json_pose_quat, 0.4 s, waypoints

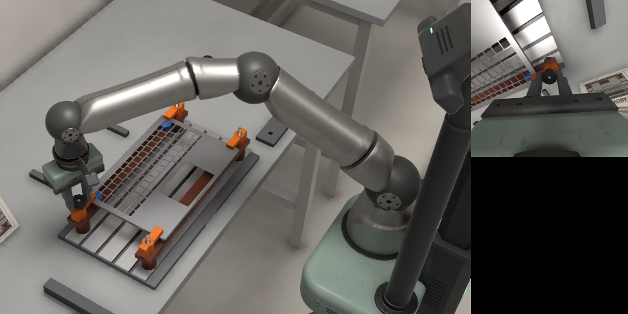R 571 375 101, 0 0 -100, 35 94 0, 29. Base. Camera -190 1128 1349, 32 -60 -73, -85 -52 5
{"arm": {"position": [0.571, 0.375, 0.101], "rotation": [0.001, -0.177, -0.984, 0.000], "gripper": 0.029}, "base": [0.000, 0.000, 0.000]}

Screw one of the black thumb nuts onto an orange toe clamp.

{"arm": {"position": [0.570, 0.375, 0.100], "rotation": [0.002, -0.606, -0.796, -0.001], "gripper": 0.023}}
